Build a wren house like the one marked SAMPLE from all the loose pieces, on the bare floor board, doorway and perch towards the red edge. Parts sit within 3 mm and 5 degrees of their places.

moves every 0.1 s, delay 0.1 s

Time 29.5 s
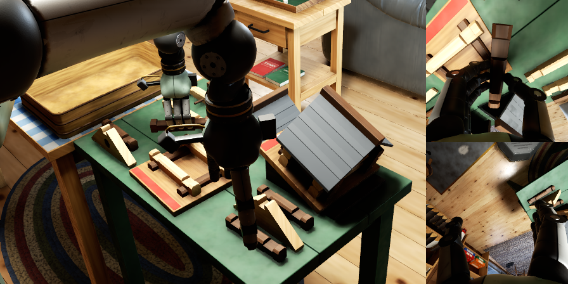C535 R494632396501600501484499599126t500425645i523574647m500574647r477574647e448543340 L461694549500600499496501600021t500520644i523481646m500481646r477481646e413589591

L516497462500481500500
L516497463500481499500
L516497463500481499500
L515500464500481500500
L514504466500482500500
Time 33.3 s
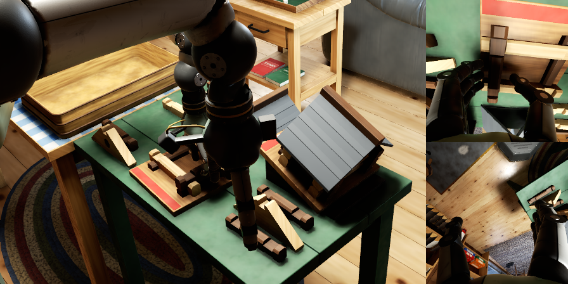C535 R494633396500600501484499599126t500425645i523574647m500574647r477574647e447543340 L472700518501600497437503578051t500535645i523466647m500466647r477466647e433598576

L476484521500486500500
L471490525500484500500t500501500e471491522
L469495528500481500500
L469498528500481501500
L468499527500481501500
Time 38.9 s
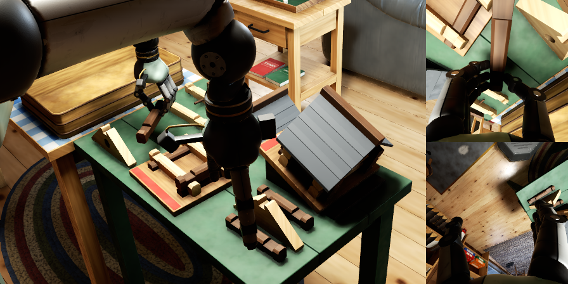C535 R494633396501600501484499599126t500425645i523574647m500574647r477574647e448543340 L444694570501600500406501534021t500519644i523481647m500481646r477481646e386589599

L520497478500519500500
L521496478500520500500
L521497478500519500500
L521500480500518500500
L521504481500518500500
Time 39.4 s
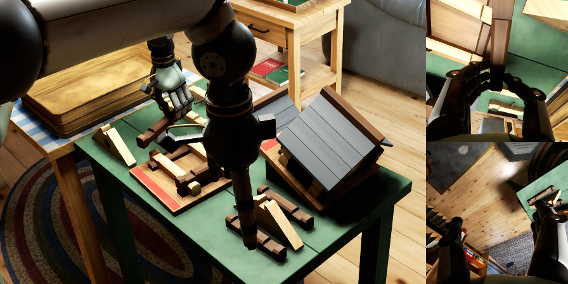C535 R494632396501600501484499599126t500425645i523574647m500574647r477574647e448543340 L455693558501600500424501565021t500519644i523481647m500481646r477481646e402590595

L517510485500515501500
L513514489500512500500
L508513494500507500500
L504510497500504500500
L501505499
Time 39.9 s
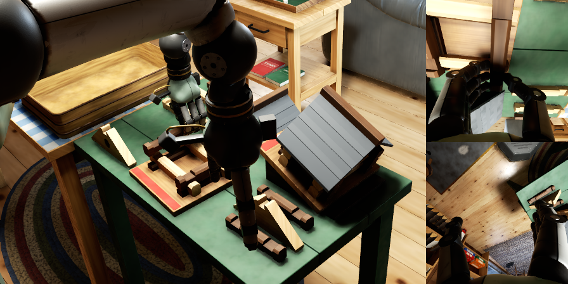C535 R494633396500600501484499599126t500425645i523574647m500574647r477574647e447543340 L463699552500600500440500580021t500519644i523481647m500481646r477481646e412593591

hold
Lt500488496i500508497
L499499499
L499500499499500499500
L500502500497500499500
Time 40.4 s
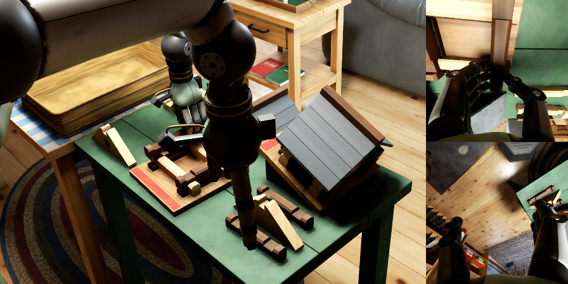C535 R494632396501600501484499599126t500425645i523574647m500574647r477574647e447543340 L463700551501600500441500581021t500520644i523481646m500481646r477481646e411594591

L500503501496500499500
L500506501
L499509500
L499508499
L499506499
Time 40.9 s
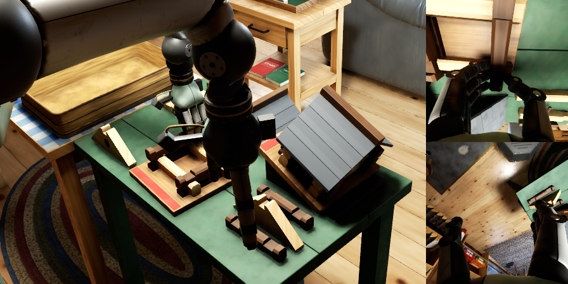C535 R494632396501600501484499599126t500425645i523574647m500574647r477574647e447543340 L464704552501600496441504581021t500520644i523481646m500481646r477481646e410595591

L499504500
L499504500
Li500507498m500506498r500506498
hold
hold
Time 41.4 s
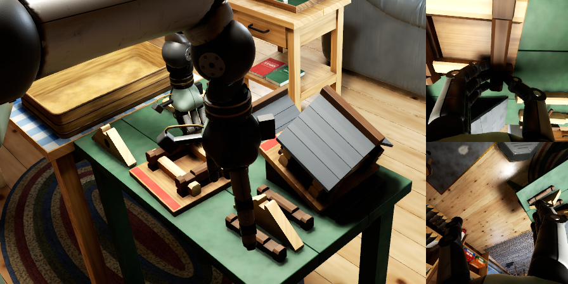C535 R494632396501600501484499599126t500425645i523574647m500574647r477574647e448543340 L464705552502600497441504581021t500520644i523481646m500481646r477481646e411596591

Lm500507498r500507498
Lt500494498i500504499m500504499r500503499
L499502499t500501500i500501500m500501500r500501500
Li500499500m500499500r500499500
L499501500t500501500
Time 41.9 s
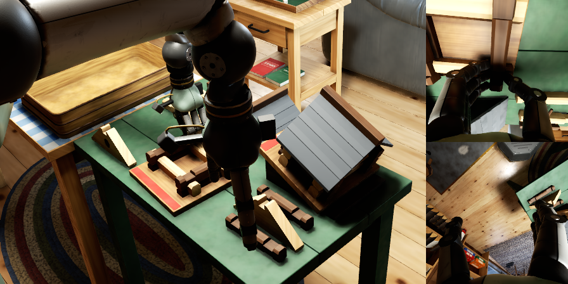C535 R494633396500600501484499599126t500425645i523574647m500574647r477574647e448543340 L464705551502600497441504581023t500521644i523480647m500480647r477480646e411596591

L499500500i500499500m500499500r500499500
Lt500502501i500499500m500499500r500499500
L499499500t500506501i500495500m500495500r500495500
Lt500511501i500492500m500492500r500492500
L498497500500501499500t500517501i500489500m500489500r500489500
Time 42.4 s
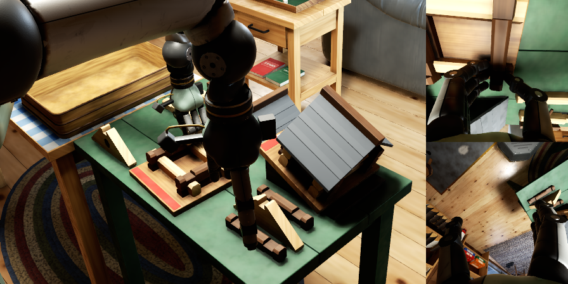C535 R494632396500600501484499599126t500425645i523574647m500574647r477574647e448543340 L464705551502600496441504581032t500525645i523475647m500475647r477475647e411596591

L498493501t500520500i500489500m500489500r500489500
L498489504500503500500t500512500
L498486507500506500500t500503500
L498486510500510500500t500498500e496489503
L496488514500514500500
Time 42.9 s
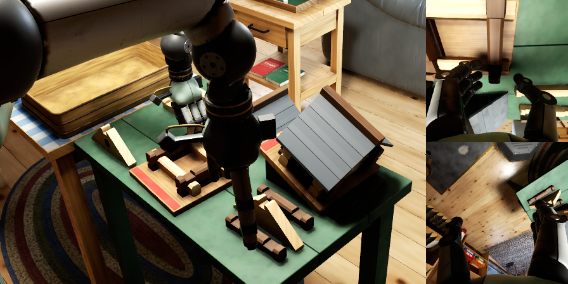C535 R494632396501600501484499599126t500425645i523574647m500574647r477574647e448543340 L463699554502600496449504586057t500539645i523465647m500465647r477465647e408592593

L496492518500517500500
L495496519501518500500
L496498520501519500500
L496499520501519500500
L496499520500519500500
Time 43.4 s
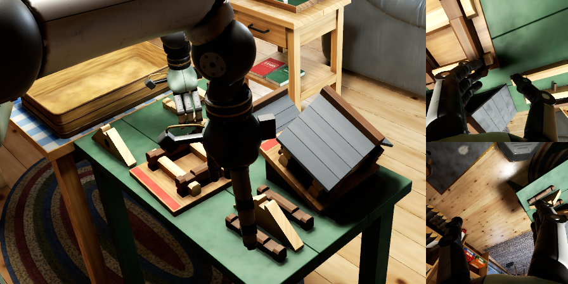C535 R494632396500600501484499599126t500425645i523574647m500574647r477574647e448543340 L462697565501600497481503598056t500538645i523464647m500464647r477464647e403590595

L496499520500519500500
L496500520501519500500
L495502520501520499500
L495504519501519499500
L495505519501519500500
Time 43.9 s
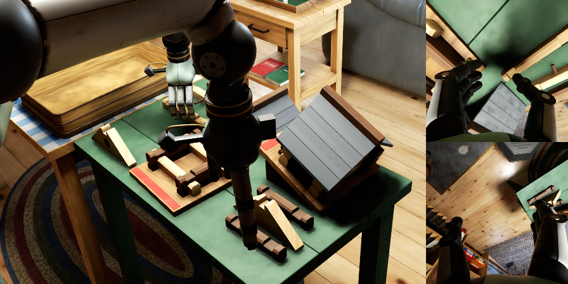C535 R494632396500600501484499599126t500425645i523574647m500574647r477574647e448543340 L460698576501600498517502598056t500538645i523464647m500464647r477464647e399589596

L496505519500519500500
L496506520500519500500
L495507520501519499500e502498500
L495507519501519499500
L496506519501519499500
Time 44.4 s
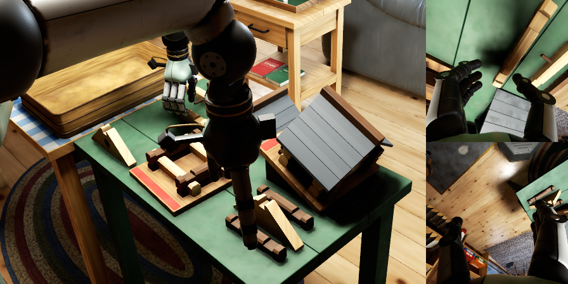C535 R494632396501600501484499599126t500425645i523574647m500574647r477574647e448543340 L459702587500600498551501586056t500538645i523464647m500464647r477464647e398588596

L496507519500519500500
L496506518500517500500
L497505516501515499500
L497503511501511499500
L497501506500507500500
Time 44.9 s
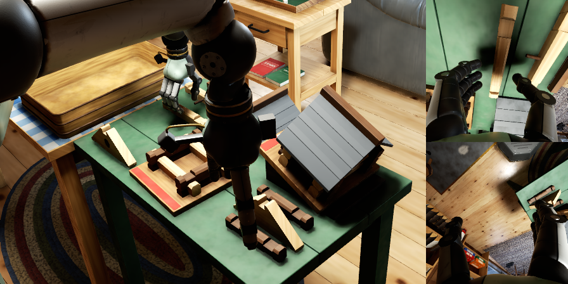C535 R494632396500600501484499599126t500425645i523574647m500574647r477574647e448543340 L458706596501600499574500567056t500538645i523464647m500464647r477464647e398589596

L498500503500503500500
hold
hold
hold
L499505500501501500500t500496500i500504500m500504500r500503500
L499512500501502500500t500493500i500507500m500507500r500507500
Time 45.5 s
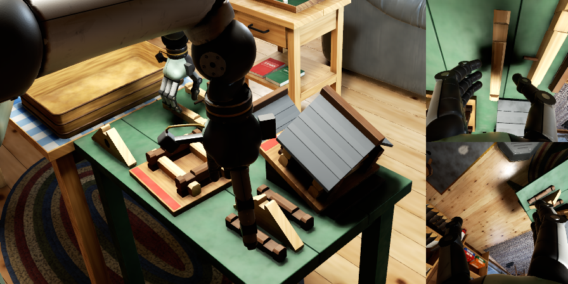C535 R494632396500600501484499599126t500425645i523574647m500574647r477574647e448543340 L458706597501600499576500565056t500538645i523465647m500464647r477464647e398590596

L499517500t500490500i500510500m500510500r500510500
L499517500t500489500i500511500m500511500r500511500
L499515500t500488500i500512500m500512500r500512500
L499510499t500489500i500506500m500505500r500505500
L499504499t500494500i500505500m500505500r500505500
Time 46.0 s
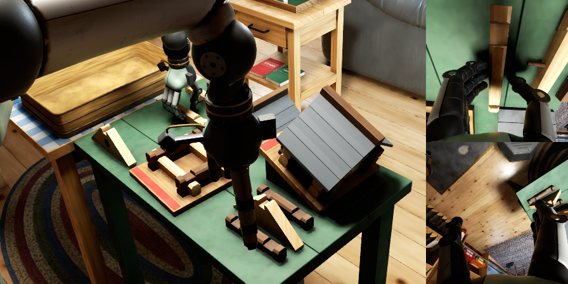C535 R494632396500600501484499599126t500425645i523574647m500574647r477574647e448543340 L458715598500600500577500564028t500524645i523479647m500479647r477479647e402594595

Lt500498499i500503499m500502499r500502499
L499499499t500493497i500506498m500505498r500505498
Lt500487495i500508497m500507498r500507498
L499495498t500486494m500507498
L500489496t500486494i500508497m500507498r500507498
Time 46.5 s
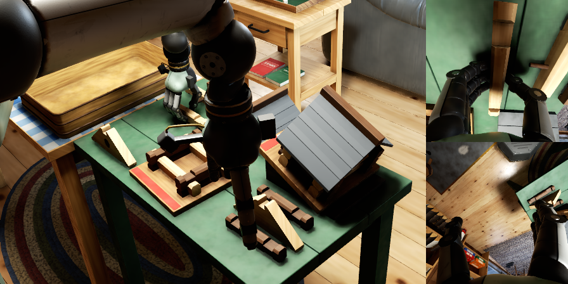C535 R494632396501600501484499599126t500425645i523574647m500574647r477574647e448543340 L458716598500600500577500564021t500521644i523482646m500481646r477481646e402593595

L502481491t500486495i500508498
L504474484501501500500m500508498r500508498
L507468474t500486495
L510464466500501500500i500509497
L512467459e508488499
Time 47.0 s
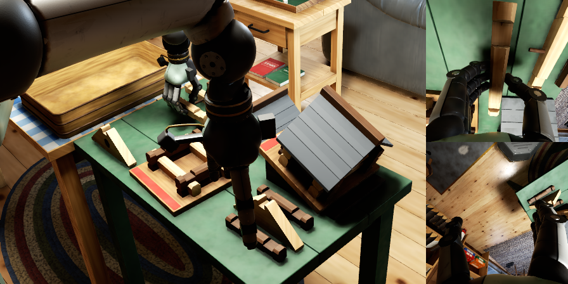C535 R494632396500600501484499599126t500425645i523574647m500574647r477574647e448543340 L460703589501600501578499563021t500520644i523482647m500481646r477481646e399588596

L513473455499501500500r500507498e515490497
L515479451499502500500t500487496i500508498m500507498e522494494
L515485449e528497491
L515490448500502500500e533499488
L516494446t500488496e537500485
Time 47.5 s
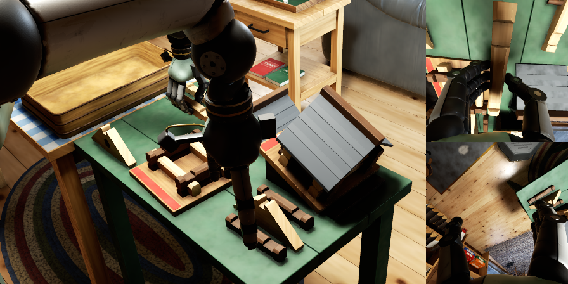C535 R494632396500600501484499599126t500425645i523574647m500574647r477574647e448543340 L467692564501600500579499561021t500520644i523482647m500481646r477481646e410585592

L514500450499502500500i500507498r500506498
L513504455t500489496m500506498
L510508463
L507511474500501500500t500490496
L503511485
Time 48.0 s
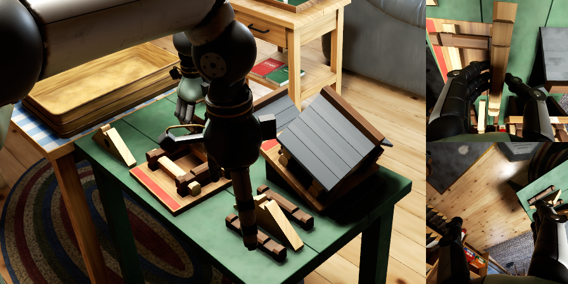C535 R494633396501600501484499599126t500425645i523574647m500574647r477574647e447543340 L473694540501600499581500559021t500520645i523482647m500481646r477481646e426588583

L501508494
L499505498
hold
hold
hold
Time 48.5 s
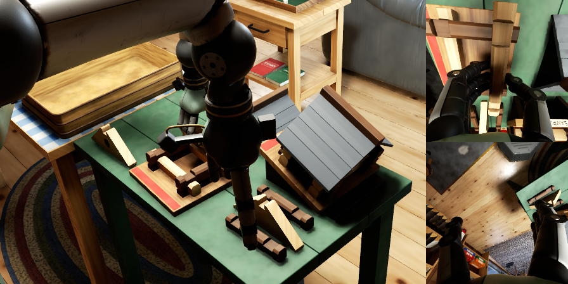C535 R494632396501600501484499599126t500425645i523574647m500574647r477574647e447543340 L473697537501600499581500558021t500521644i523482647m500482646r477481646e427590582

L499501500500499501500
L499504500500499502500
L498508500500499502500
L498510500
L499510500
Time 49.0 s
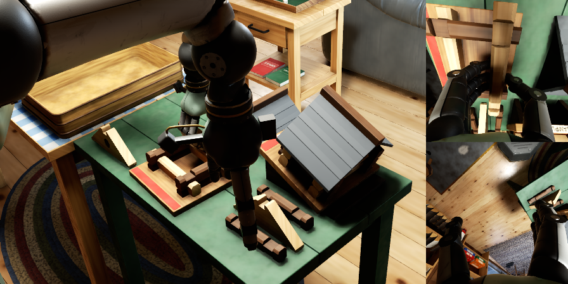C535 R494633396500600501484499599126t500425645i523574647m500574647r477574647e447543340 L473700537498600499580502560021t500521644i523482647m500482646r477481646e428592581

L499508500
L499505500t500488496
L499503500
hold
hold
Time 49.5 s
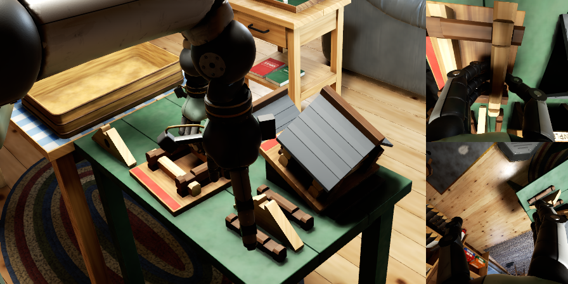C535 R494632396501600501484499599126t500425645i523574647m500574647r477574647e447543340 L473703537498600499580502560021t500521644i523482647m500482646r477481646e429593580

hold
Lt500494498i500504499m500503499r500503499
Lt500501500i500501500m500501500r500501500
L498501500i500499500m500499500r500499500
L499500500
L499499500t500501500i500499500m500499500r500499500
L499498500i500498500m500498500r500499500
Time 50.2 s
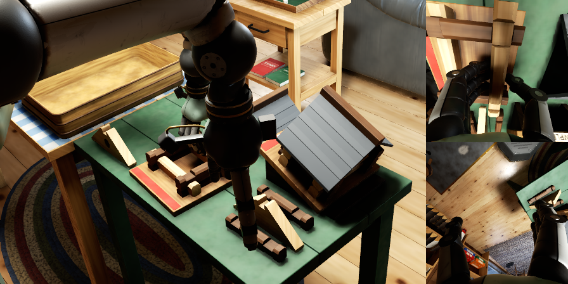C535 R494633396500600501484499599126t500425645i523574647m500574647r477574647e447543340 L473703537498600499580502560025t500523645i523481647m500480646r477480646e429593580

Lt500505500i500495500m500495500r500495500
L499497500t500509500i500490500m500491500r500491500
L499493500t500511500i500488500m500489500r500489500
L500488498t500512500i500488499m500488500r500488500
L503483493t500508500m500492500r500492500
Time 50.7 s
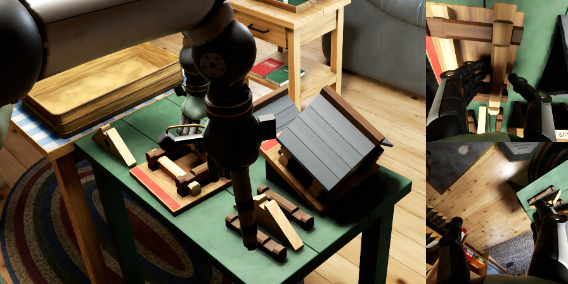C535 R494632396500600501484499599126t500425645i523574647m500574647r477574647e447543340 L473700537498600499580502560047t500533645i523468647m500469647r477469646e429592581

L508479486i500496500
L514478476e520490485
L519482467500499499500e527492478
L525489459
L527497454
